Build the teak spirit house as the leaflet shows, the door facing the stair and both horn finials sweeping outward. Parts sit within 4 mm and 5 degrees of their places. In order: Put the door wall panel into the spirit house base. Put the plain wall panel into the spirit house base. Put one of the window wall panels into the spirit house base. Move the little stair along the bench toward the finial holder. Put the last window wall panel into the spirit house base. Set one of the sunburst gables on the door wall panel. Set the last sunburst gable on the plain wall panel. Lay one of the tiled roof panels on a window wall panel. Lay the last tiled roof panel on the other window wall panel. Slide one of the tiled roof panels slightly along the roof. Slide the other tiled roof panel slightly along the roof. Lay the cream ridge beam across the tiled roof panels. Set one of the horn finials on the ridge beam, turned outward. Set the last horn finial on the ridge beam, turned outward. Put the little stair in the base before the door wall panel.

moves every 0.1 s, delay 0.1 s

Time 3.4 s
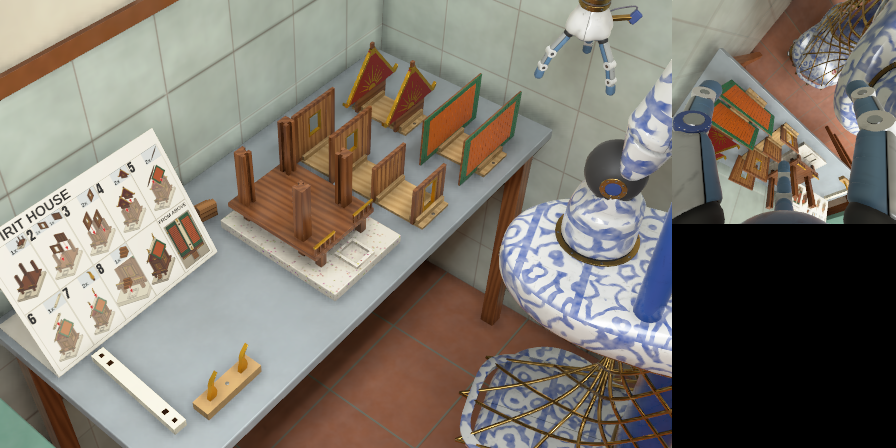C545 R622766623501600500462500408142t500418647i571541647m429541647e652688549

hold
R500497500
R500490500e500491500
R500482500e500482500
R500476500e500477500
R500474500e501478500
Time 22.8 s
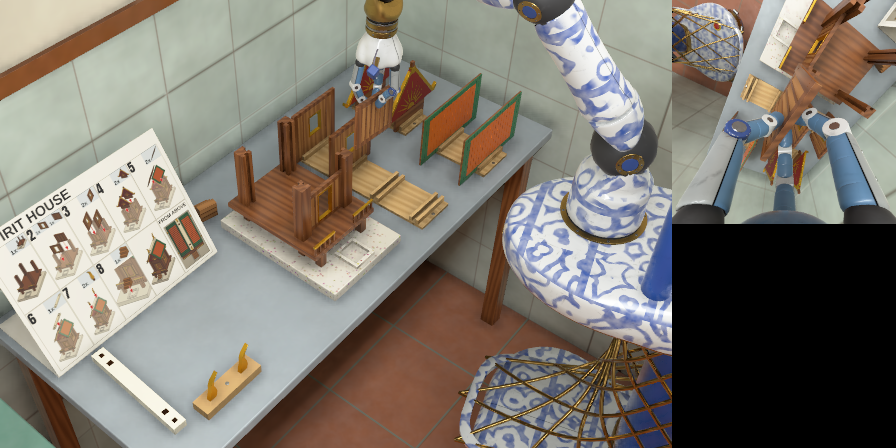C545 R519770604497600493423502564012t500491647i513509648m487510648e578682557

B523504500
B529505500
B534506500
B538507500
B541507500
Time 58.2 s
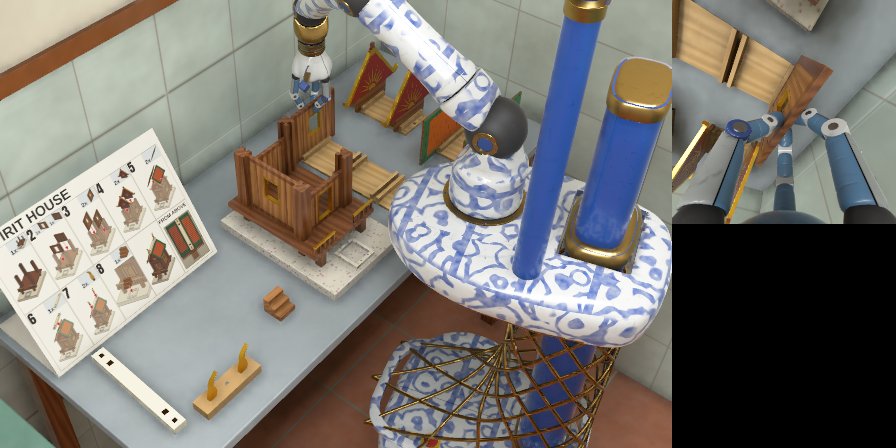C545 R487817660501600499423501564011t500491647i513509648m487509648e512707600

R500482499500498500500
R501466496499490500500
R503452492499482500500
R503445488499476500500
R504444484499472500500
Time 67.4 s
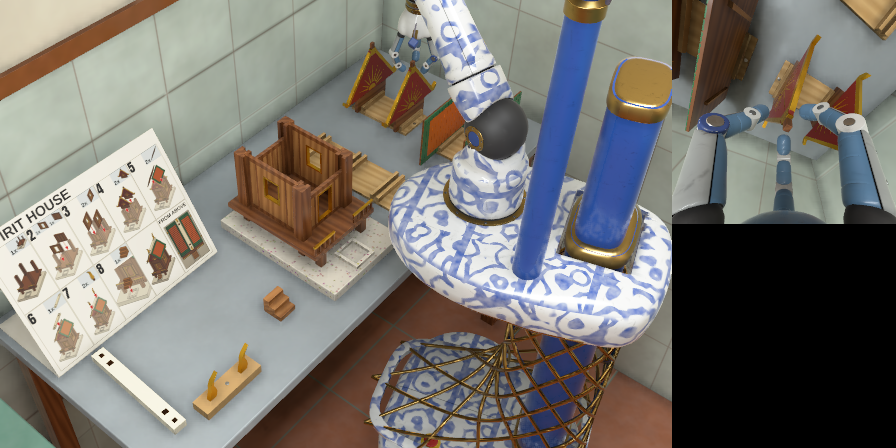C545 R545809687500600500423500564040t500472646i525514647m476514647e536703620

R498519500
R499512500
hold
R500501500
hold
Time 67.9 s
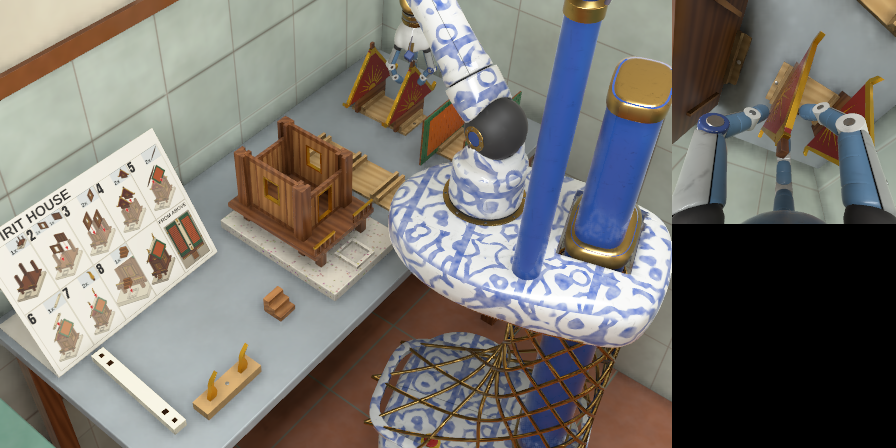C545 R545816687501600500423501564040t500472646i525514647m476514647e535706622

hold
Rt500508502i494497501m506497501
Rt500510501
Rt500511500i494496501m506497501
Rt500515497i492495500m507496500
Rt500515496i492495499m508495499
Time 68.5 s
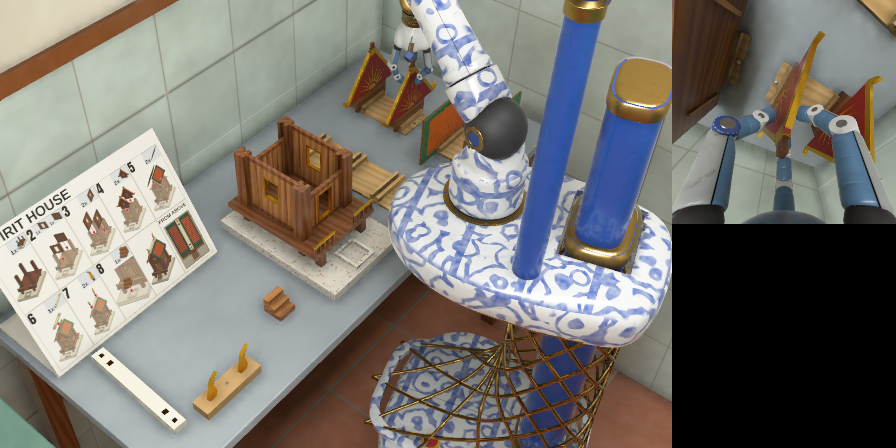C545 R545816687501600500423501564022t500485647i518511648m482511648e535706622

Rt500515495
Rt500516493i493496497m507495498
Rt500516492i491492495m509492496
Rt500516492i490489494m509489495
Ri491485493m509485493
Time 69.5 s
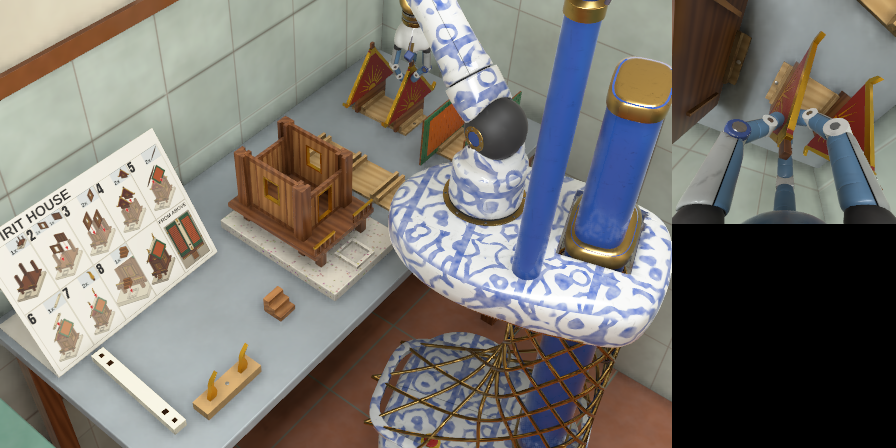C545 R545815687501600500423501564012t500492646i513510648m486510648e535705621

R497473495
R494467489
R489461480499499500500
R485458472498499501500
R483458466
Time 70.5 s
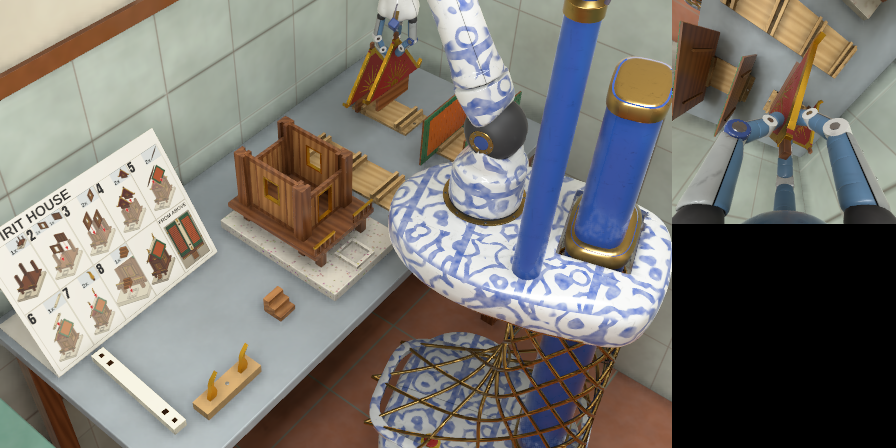C545 R531778659498600498423500564012t500492646i513510648m486510648e542679589

R478472456
R477474455497500500500
R477475453497500501500
R477477452
R477480451498499501500
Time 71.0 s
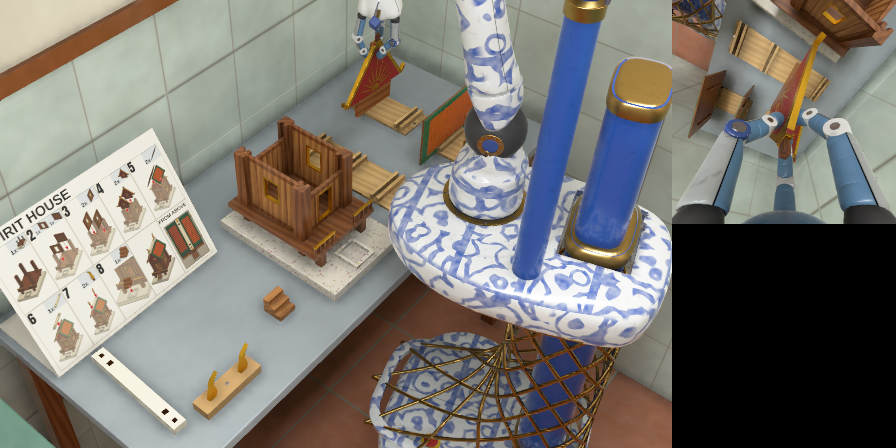C545 R519765636497600495422501563012t500492647i513510648m486510648e557671573

R476483450497499501500
R476485450
R475487449
R476489449
R476492448
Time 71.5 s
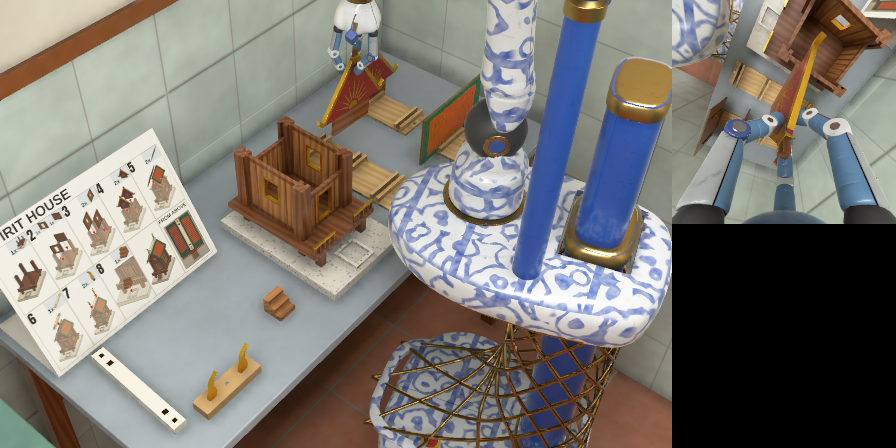C545 R507757610496600494422501562012t500492647i513510648m486510648e571669568

R476495449
R477498452
R481502459
R485505468
R491508481
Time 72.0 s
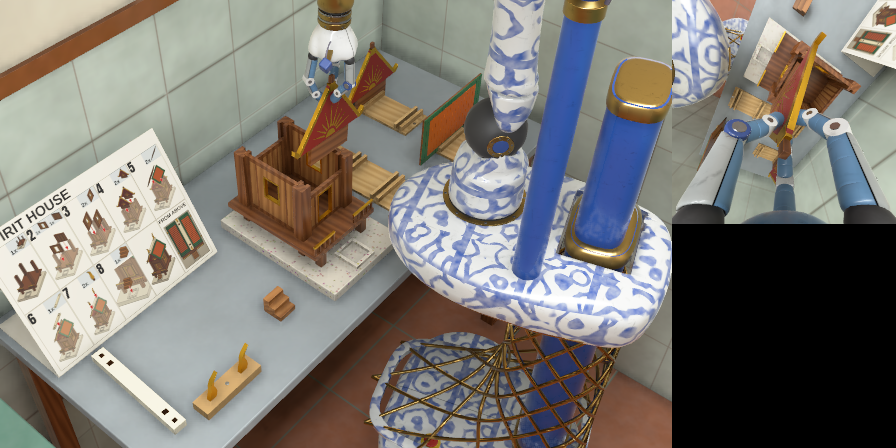C545 R497757588497600494422501562012t500492647i513510648m486510648e572669566

R496509493
hold
hold
hold
R500500500
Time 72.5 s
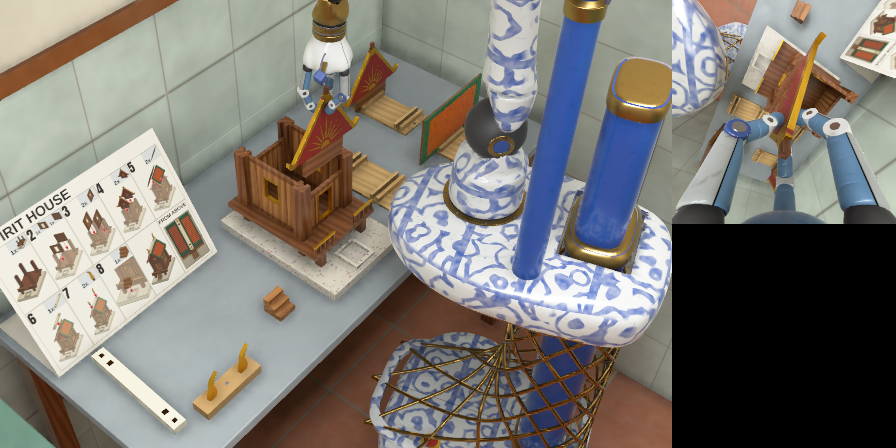C545 R496760586496600493422501562012t500492647i513510648m486510648e571669566

hold
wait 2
R501503499501502500500
R501507498503504500500
R500508499
R500508500
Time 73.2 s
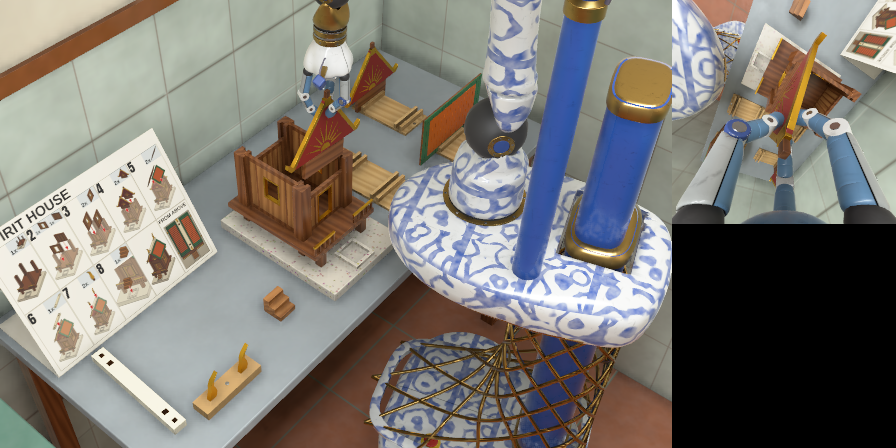C545 R496762586496600496424500565012t500492647i513510648m486510648e570669566

R501506502
R502505502
R501505500501500499500
R499506498502500498500
R496508496503500497500
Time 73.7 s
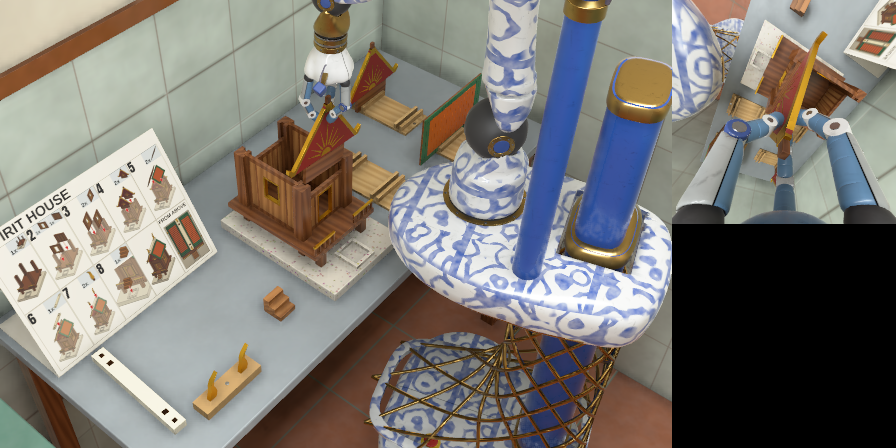C545 R496766586497600497424500565012t500492647i513510648m487510648e569669566

R496509495503500497500
R497506496
R499502498501500500500
hold
hold
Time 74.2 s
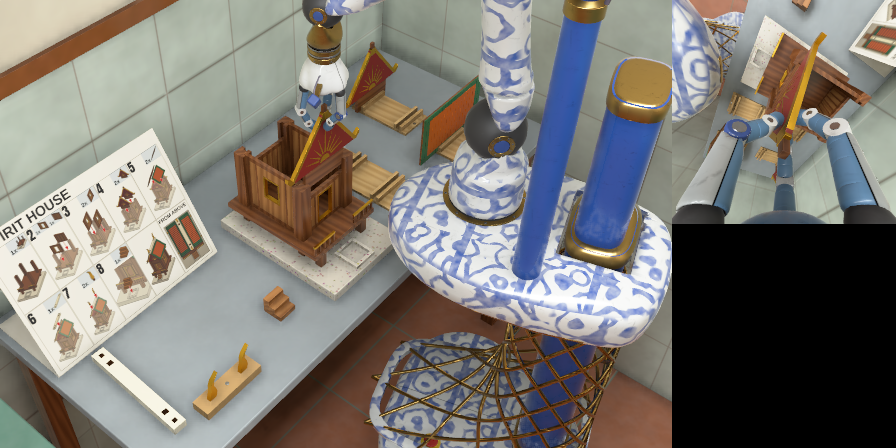C545 R495768584500600500424500565012t500492647i513510648m487510648e566669565

R500507500500500499500
R500514500501500499500
R499515500
R500511499
R500506500
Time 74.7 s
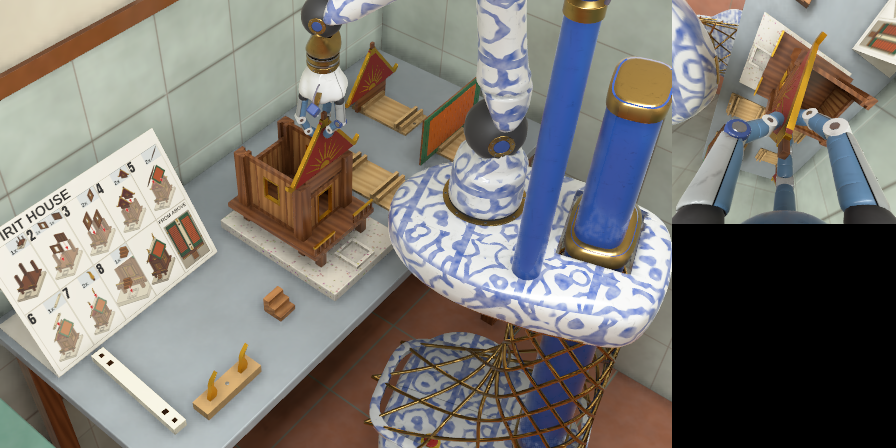C545 R495774584501600501424500565012t500492647i513510648m487510648e562670565

R500502500
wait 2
Rt500508496i499498499m501498499
Rt500499500i499500500m501500500
Ri501500500m499500500
Rt500498500i501499500m498499500
Rt500498500i502500500m497500500
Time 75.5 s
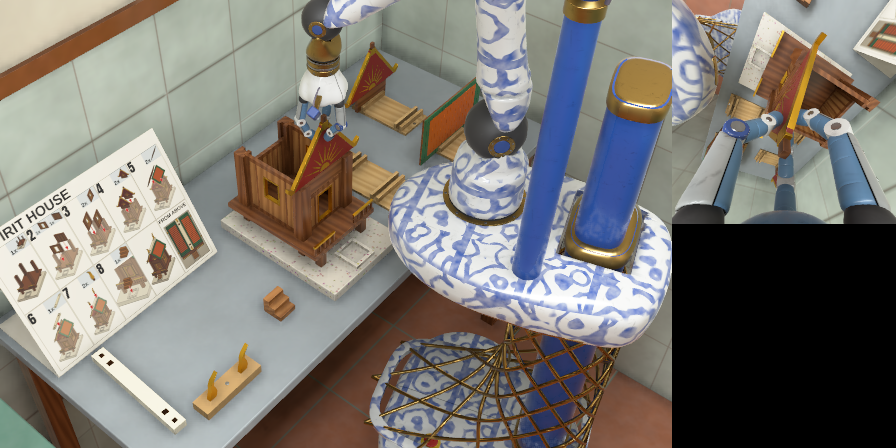C545 R495774584501600501424500565015t500489647i514511648m486511648e562670565

R500499500t500498500i503501500m496501500
R500493500t500489499i508503499m492503499
R500484500t500484500i511504499m489504499
R500473500m491503499
R500466501t500492500i505501499m496501499
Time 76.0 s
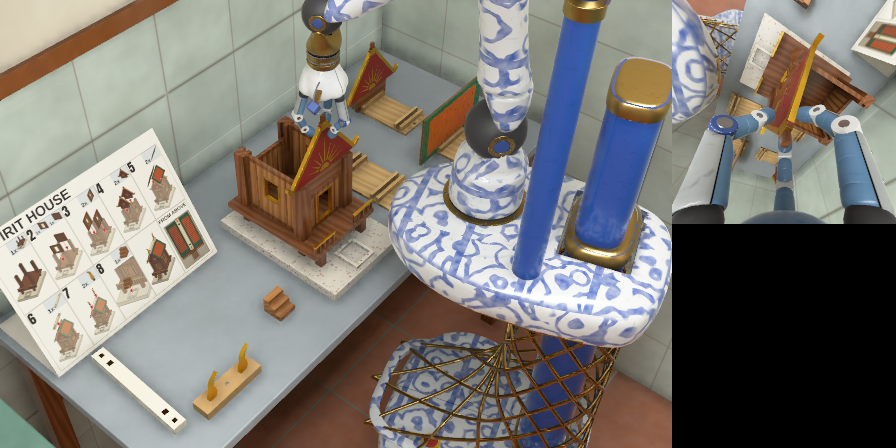C545 R495768584500600501424499565038t500475647i524515647m476515647e565669565

R501468507i501500500
R502476516500500499500i499499500m501499500
R503487531
R505498545
R507506553
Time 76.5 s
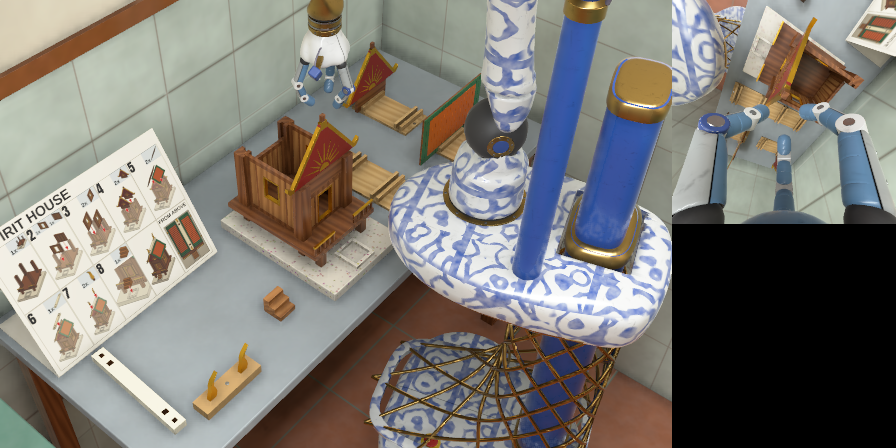C545 R496758593501600501424500565040t500472647i524514647m476514647e568669566

R508511554
R509513554
R510515554
R511517554
R511518553e466509514
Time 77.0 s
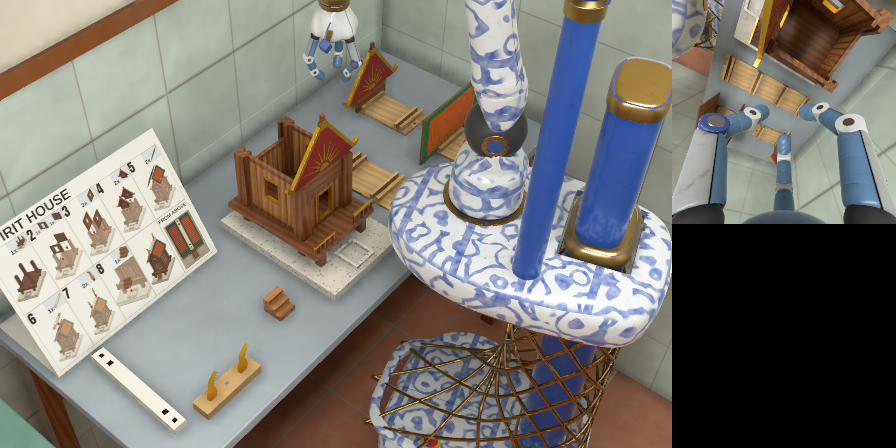C545 R501765624501600500424501565040t500472647i524514647m476514647e554671571

R511519552501499500500
R511519552
R512520553500500500500
R512520553
R512521551
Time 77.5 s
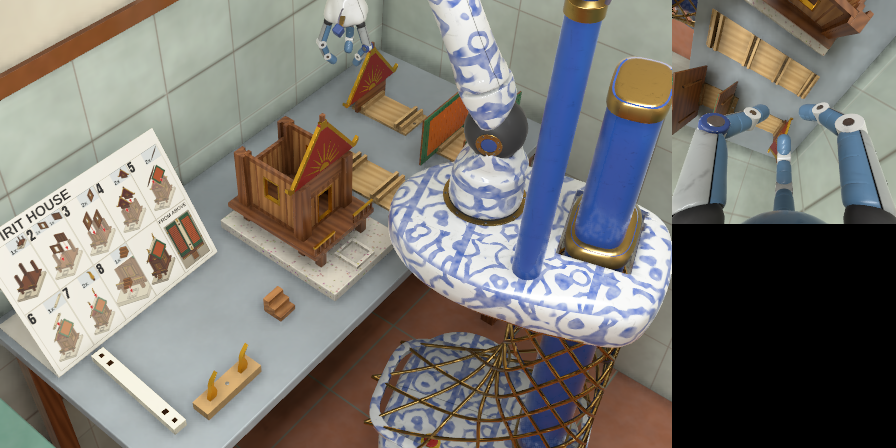C545 R506774648502600499424502564040t500472647i524514647m476514647e540677580

R513521550
R513522550501499500500
R513523551
R513523550
R514523550
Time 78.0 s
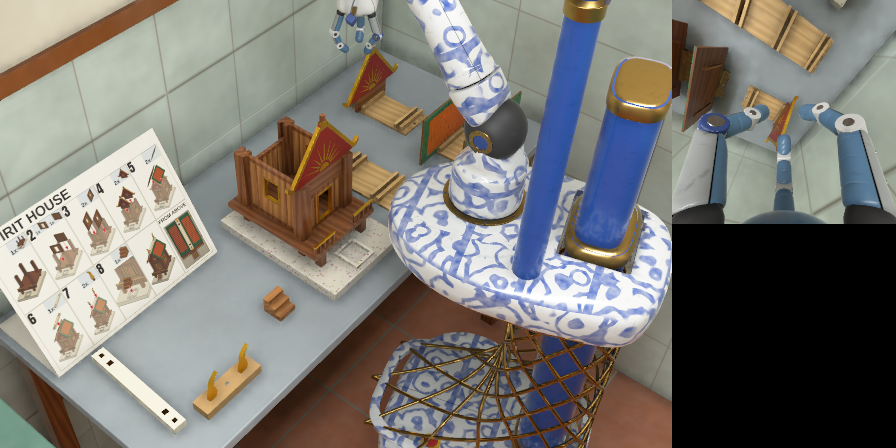C545 R514786677502600498423503564040t500472647i524514647m476514647e530693605

R513524550
R513524549500500501500
R513524546
R513524542
R509525531
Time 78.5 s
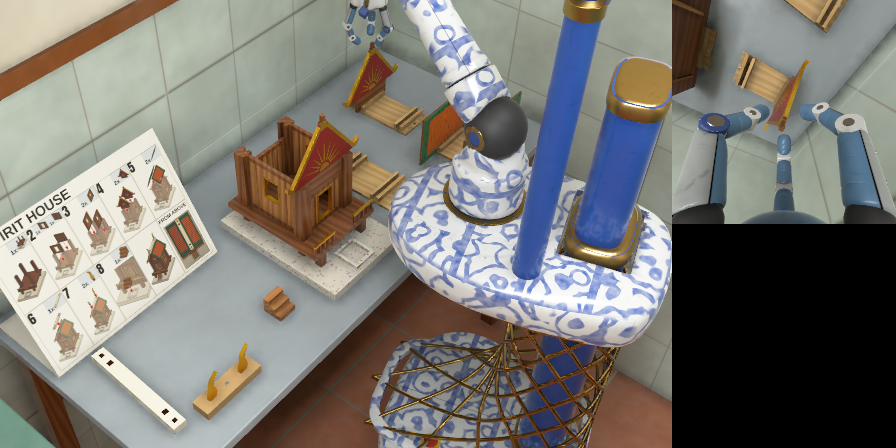C545 R520797699502600497423503564040t500472647i524514647m476514647e532708622

R505524518
R502520508
R500513503
R499507500501500500500
hold
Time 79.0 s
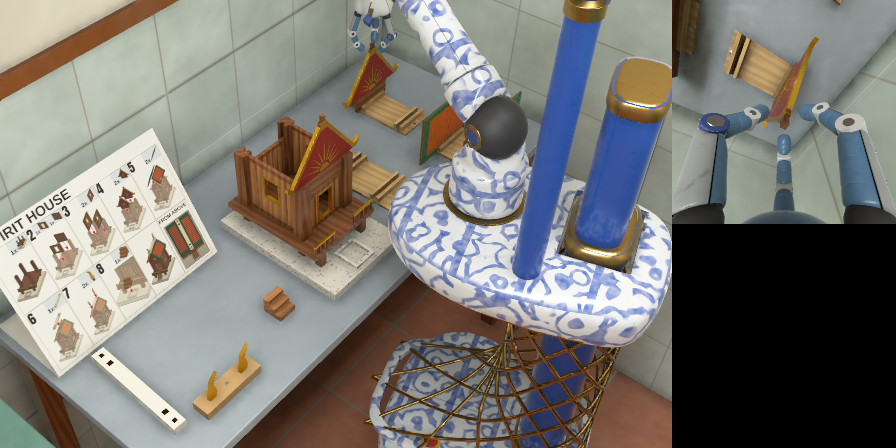C545 R522807706501600498423502564040t500472647i524514647m476514647e534720631

hold
hold
R500505501
R500511501501500500500e495506500
R500518501
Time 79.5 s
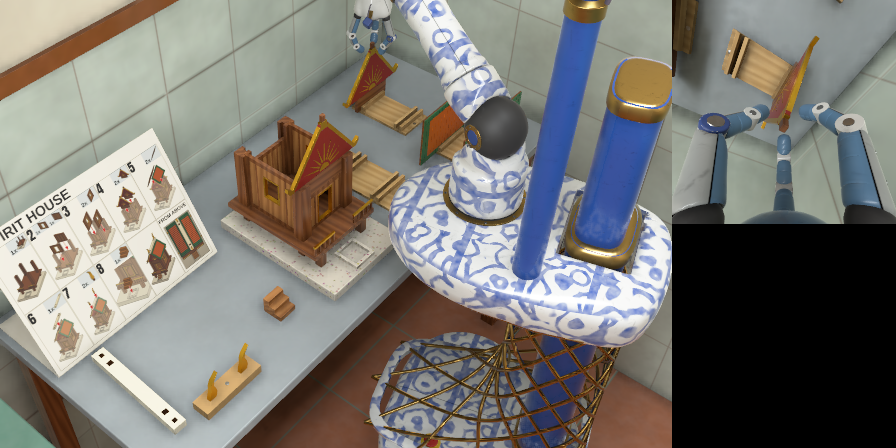C545 R522809706501600499423502564040t500472647i524514647m476514647e533721631

R499520500
R500516500
R500510500
R500505499
hold
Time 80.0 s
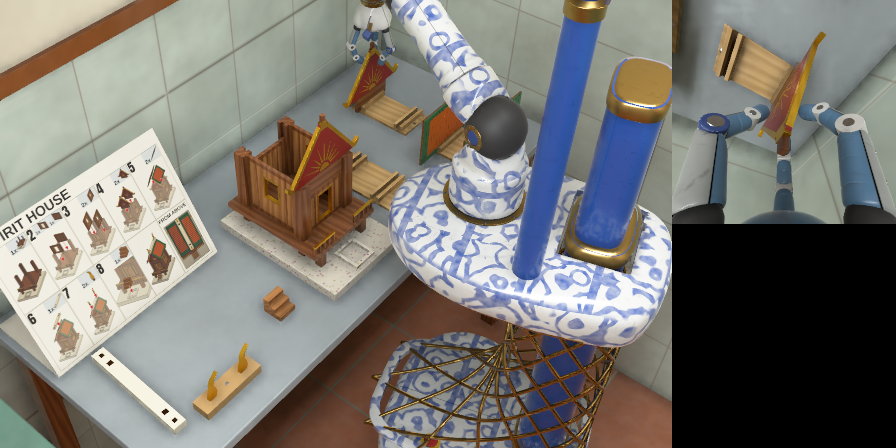C545 R522816706501600499423502564040t500472647i524514647m476514647e532724632

hold
hold
Rt500508502i494496501m506496501
Rt500510500
Rt500512500i494496501m506496501
Rt500515496i492495499m508495499
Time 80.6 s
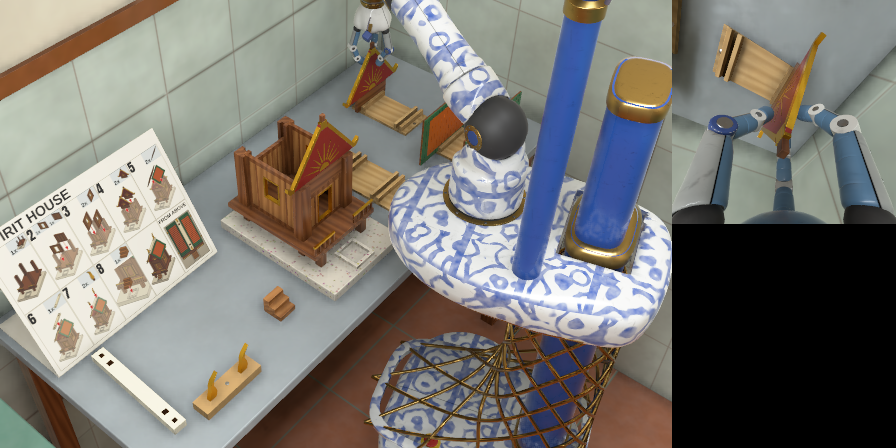C545 R522816706501600499423501564026t500481647i519511648m481511648e532724632

Rt500515496i493496499m507496499
Rt500515495
Rt500515494i493495498m507496498
Rt500515494i490492496m509492496
Rt500516493i490489495m509489495
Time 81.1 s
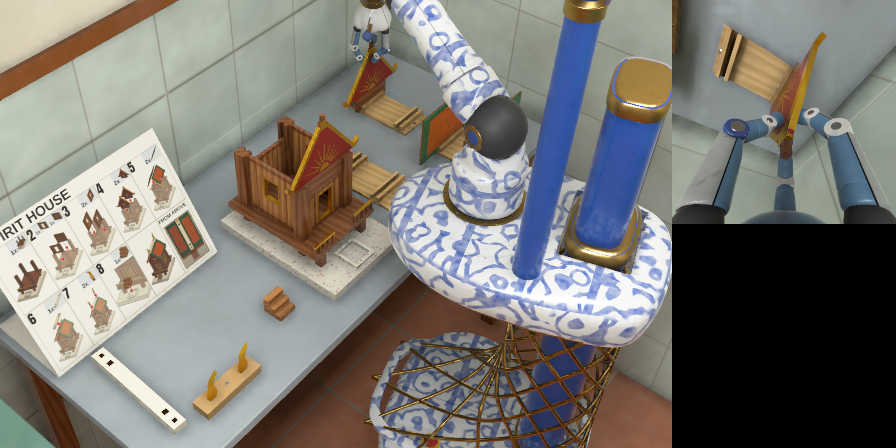C545 R522816706501600499423501564014t500492646i514512648m486512648e532724632

Ri491485493m509486493
Rt500515492i492483493m508483493
hold
R500499500
R500492500
R499484500
R496475496
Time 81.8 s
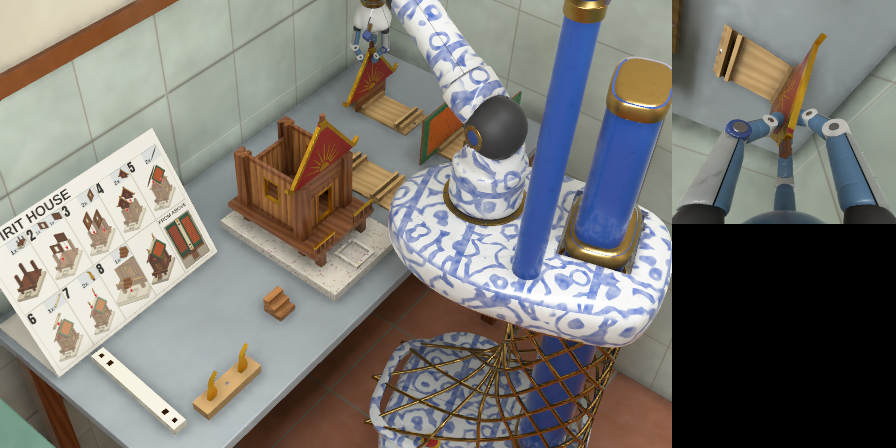C545 R522814706501600499423501564011t500492647i513510648m487510648e532723631

R491469492
R483464484
R477461477
R473460471499501500500
R472461468
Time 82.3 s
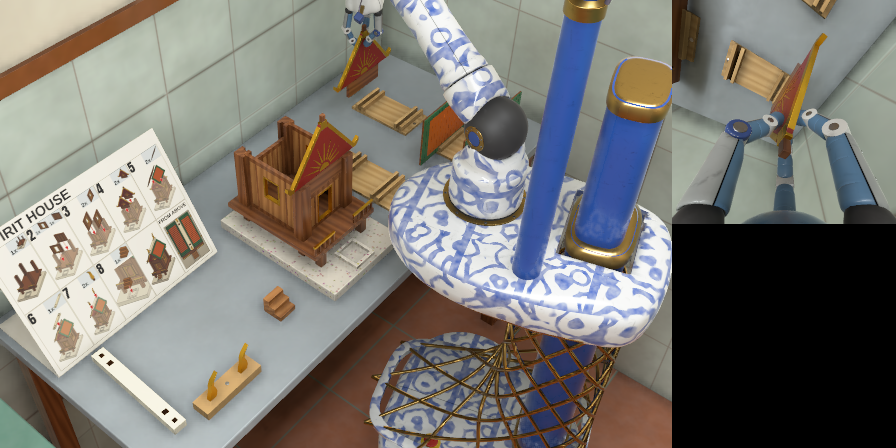C545 R514797699501600500423501564011t500492647i513510648m487510648e529710621

R472464466498500501500
R472466465
R473468463
R473469460498500500500
R473471458e495481469
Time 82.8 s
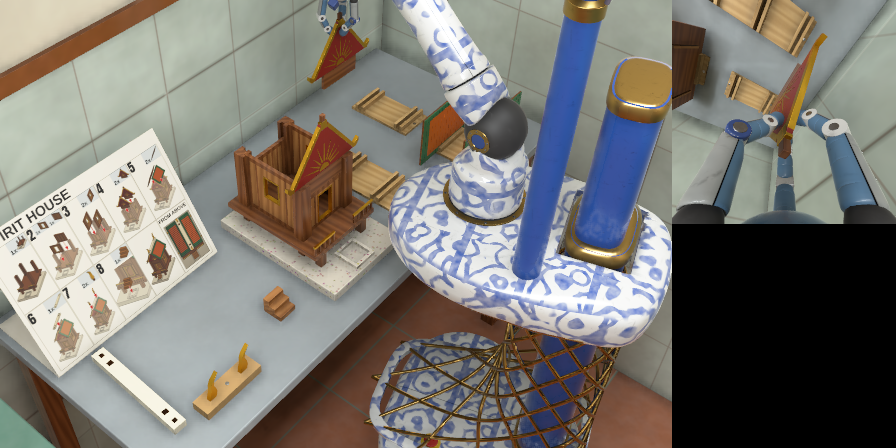C545 R500779681500600498423501564011t500492647i513510648m487510648e527696606

R473473458498500500500
R473476457
R474477455498500501500
R475479453
R476481453
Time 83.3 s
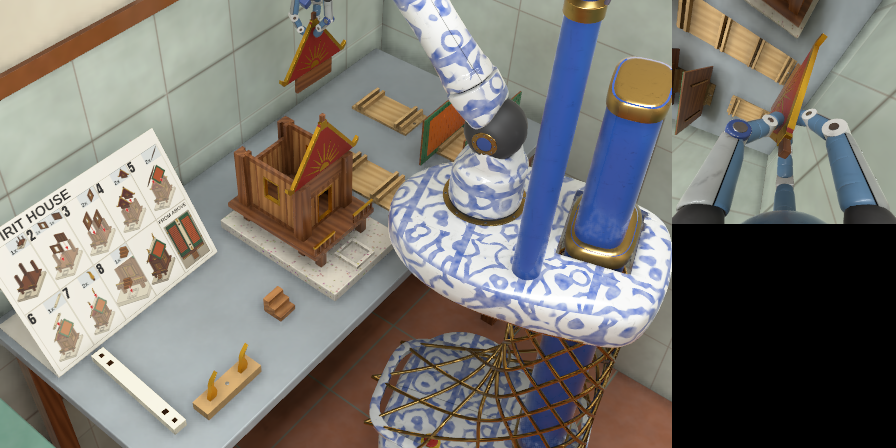C545 R486766658499600496423501564011t500492647i513510648m487510648e527687590

R475484452498500500500
R476486451
R477488450498500500500
R478490450498500501500
R480494451
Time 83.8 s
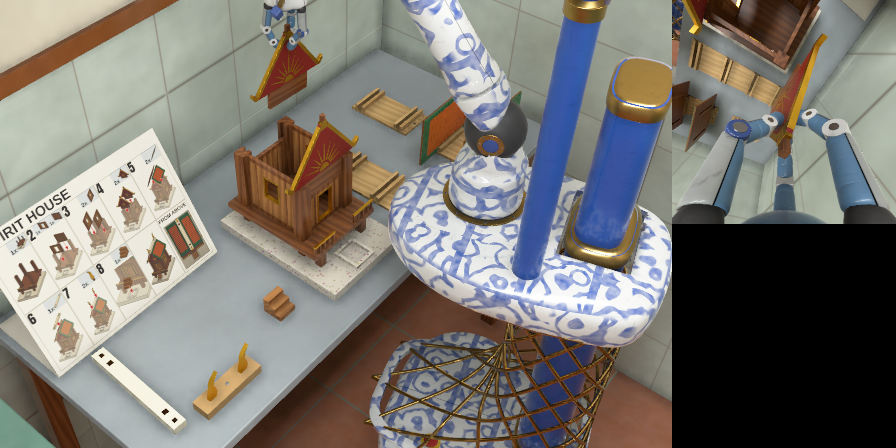C545 R474758632499600495423502564011t500492647i513510648m487510648e530681577

R482497453
R485500460e501496483
R489502470
R494506483
R498508493
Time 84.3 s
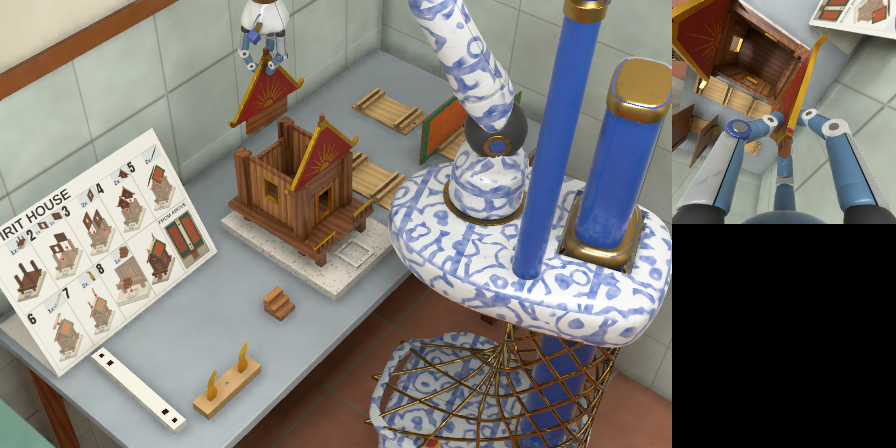C545 R466758612498600494423502564011t500492647i513510648m487510648e532679569

R500506499
hold
hold
hold
hold
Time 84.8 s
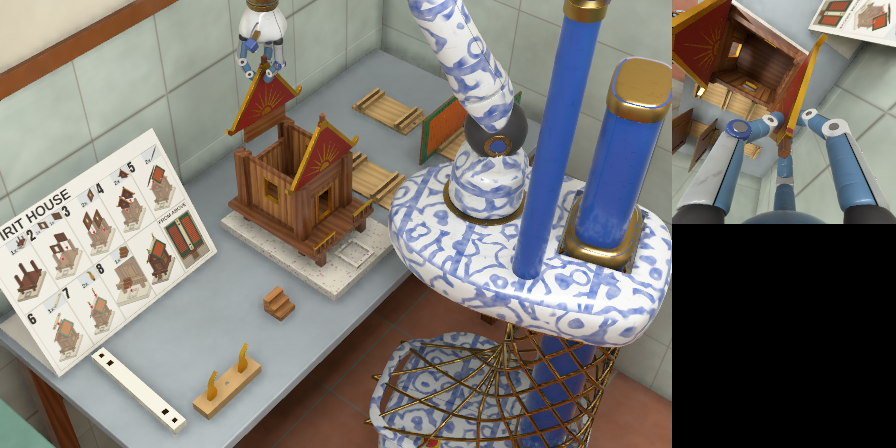C545 R466760611498600494423502564011t500492647i513510648m487510648e531679569

R500502500
R500505501500499501500
R500507501
R501507501
R501506501
R502505502
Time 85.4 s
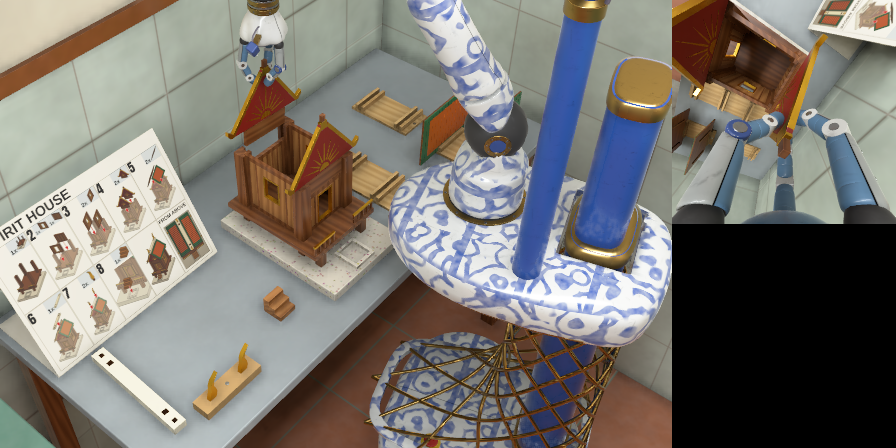C545 R466763612497600494423502563011t500492647i513510648m487510648e531679570

R501505501
R499506498501500499500
R497508496503500498500
R496509495504500497500
R497506496
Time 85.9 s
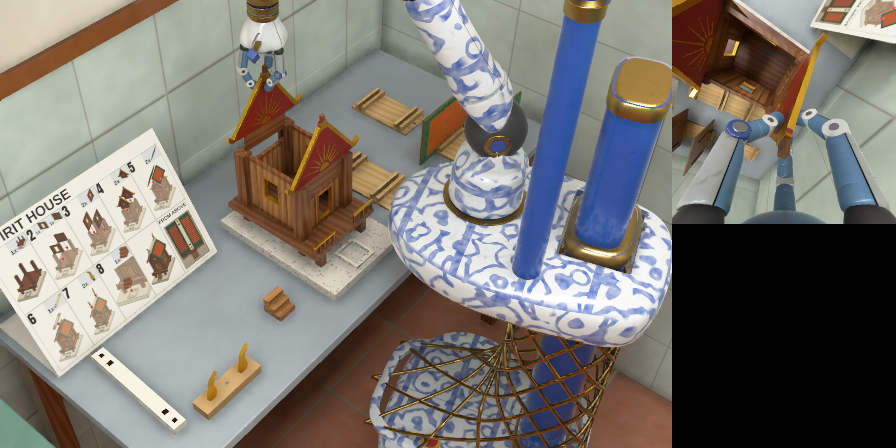C545 R465767611499600496423502563011t500492647i513510648m487510648e529680568

R498501498501500499500
R500499500
hold
R500501500
R500507500
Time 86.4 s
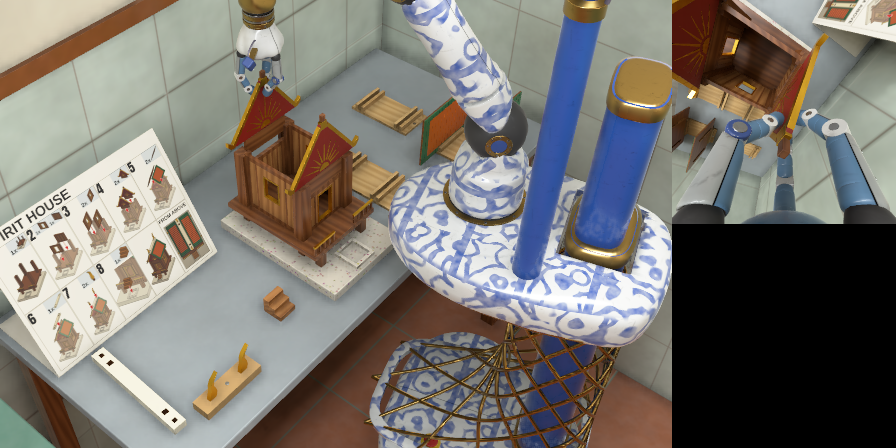C545 R465768610501600498423502563011t500492647i513510648m487510648e528681568

R500513499501500499500
R500515499
R499512499
R500506500
hold
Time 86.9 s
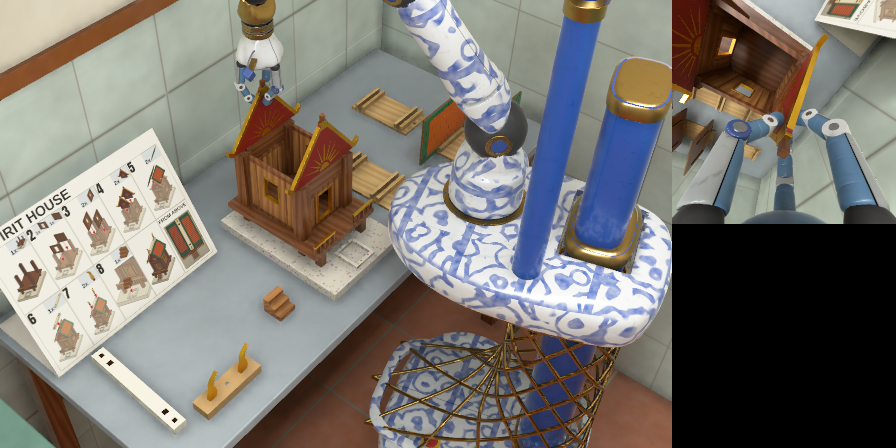C545 R464774610502600499423502563011t500492647i513510648m487510648e526682568

R501500500
hold
Rt500512494i499497499m501498499
Rt500504498i500499500m500499500
Rt500499500i501500500m499500500
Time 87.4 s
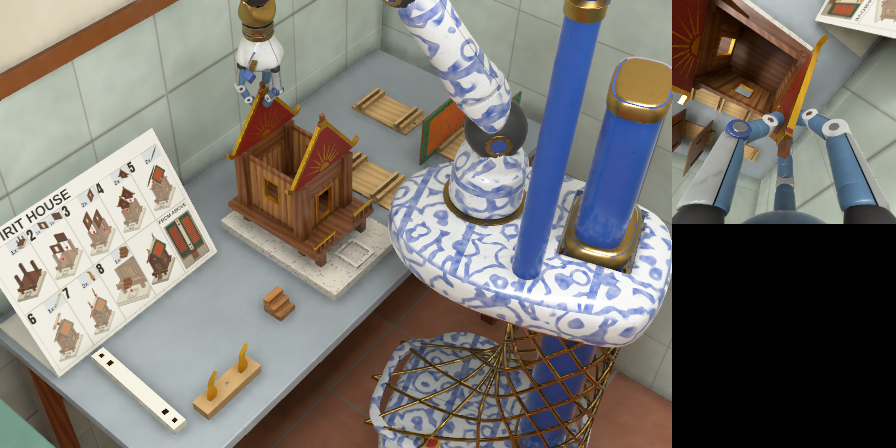C545 R464774610501600499423502563012t500492647i513511648m487511648e526682568

Rt500498501
Rt500497500i502499499m498499499
Rt500498500m497500500
R500499500t500493499i505501499m494502499
R500492500t500486499i510503499m490503499
